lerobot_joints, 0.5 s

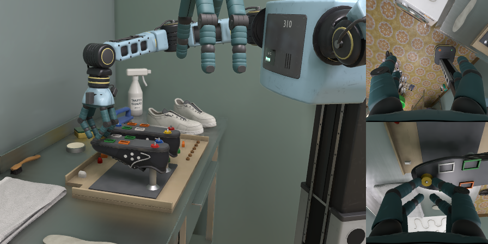R joints 80 36 -89 76 85 -78 -106, 568 -186 1072, 5 7 -100, -83 56 0, 17, tips 19 -17 131, 19 16 131, -19 13 130, -19 -14 131. L joints -10 128 20 93 -52 94 -75, 430 389 1361, 0 0 -100, 0 -100 0, 112, tips 19 66 131, 19 -66 131, -19 -66 131, -19 66 131. Torso joints 888. Base. Camera 574 853 1413, -23 -93 -28, -97 23 3
{"right_j1.pos": 79.8, "right_j2.pos": 36.0, "right_j3.pos": -89.5, "right_j4.pos": 75.6, "right_j5.pos": 84.6, "right_j6.pos": -77.7, "right_j7.pos": -106.4, "right_grip.pos": 15, "right_thumb_x.pos": 18.5, "right_thumb_y.pos": -17.1, "right_thumb_z.pos": 131.3, "right_index_x.pos": 18.6, "right_index_y.pos": 16.1, "right_index_z.pos": 131.0, "right_middle_x.pos": -18.6, "right_middle_y.pos": 12.9, "right_middle_z.pos": 130.4, "right_ring_x.pos": -18.6, "right_ring_y.pos": -14.3, "right_ring_z.pos": 130.6, "left_j1.pos": -10.4, "left_j2.pos": 128.4, "left_j3.pos": 20.2, "left_j4.pos": 93.2, "left_j5.pos": -52.0, "left_j6.pos": 93.5, "left_j7.pos": -74.9, "left_grip.pos": 100, "left_thumb_x.pos": 18.6, "left_thumb_y.pos": 66.1, "left_thumb_z.pos": 131.0, "left_index_x.pos": 18.6, "left_index_y.pos": -66.1, "left_index_z.pos": 131.0, "left_middle_x.pos": -18.6, "left_middle_y.pos": -66.1, "left_middle_z.pos": 131.0, "left_ring_x.pos": -18.6, "left_ring_y.pos": 66.1, "left_ring_z.pos": 131.0, "t1.pos": 888.4, "forward.pos": 0.0, "left.pos": 0.0, "turn_left.pos": 0.0}

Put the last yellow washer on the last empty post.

{"right_j1.pos": 79.8, "right_j2.pos": 35.9, "right_j3.pos": -89.4, "right_j4.pos": 75.6, "right_j5.pos": 84.6, "right_j6.pos": -77.7, "right_j7.pos": -106.3, "right_grip.pos": 22, "right_thumb_x.pos": 18.5, "right_thumb_y.pos": -21.4, "right_thumb_z.pos": 131.7, "right_index_x.pos": 18.6, "right_index_y.pos": 20.7, "right_index_z.pos": 131.4, "right_middle_x.pos": -18.6, "right_middle_y.pos": 17.9, "right_middle_z.pos": 130.4, "right_ring_x.pos": -18.6, "right_ring_y.pos": -19.3, "right_ring_z.pos": 130.6, "left_j1.pos": -10.5, "left_j2.pos": 128.4, "left_j3.pos": 20.3, "left_j4.pos": 93.2, "left_j5.pos": -52.0, "left_j6.pos": 93.5, "left_j7.pos": -74.9, "left_grip.pos": 100, "left_thumb_x.pos": 18.6, "left_thumb_y.pos": 66.1, "left_thumb_z.pos": 131.0, "left_index_x.pos": 18.6, "left_index_y.pos": -66.1, "left_index_z.pos": 131.0, "left_middle_x.pos": -18.6, "left_middle_y.pos": -66.1, "left_middle_z.pos": 131.0, "left_ring_x.pos": -18.6, "left_ring_y.pos": 66.1, "left_ring_z.pos": 131.0, "t1.pos": 888.4, "forward.pos": -0.1, "left.pos": -0.1, "turn_left.pos": 0.0}
